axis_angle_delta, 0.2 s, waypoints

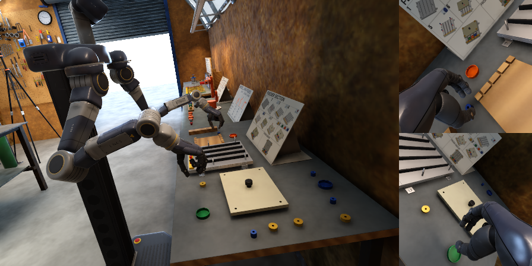R 401 -353 142, 1 0 -100, 94 34 1, 27, tips 15 25 124, 24 68 125, 6 68 125, -10 41 66, -21 39 59. L 560 336 66, 0 0 -100, -96 29 0, 27, tips 15 -26 124, 24 -68 125, 7 -68 125, -10 -40 66, -21 -39 59. Base. Camera 436 -1049 519, 1 94 -33, 99 -6 -14

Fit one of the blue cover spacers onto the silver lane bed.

right position: 0.0 0.0 0.0; gripper: 2.8; thumb: 0.0 0.0 0.0; index: 0.0 0.0 0.0; middle: 0.0 0.0 0.0; ring: 0.0 0.0 0.0; little: 0.0 0.0 0.0
left position: 1.1 1.9 -0.8; rotation: 0.09 -0.22 0.97 1.7; gripper: 2.7; thumb: 0.0 0.1 0.0; index: 0.0 0.0 0.0; middle: 0.0 0.0 0.0; ring: 0.0 0.0 0.0; little: 0.0 0.0 -0.1
base: 0.0 0.0 0.0
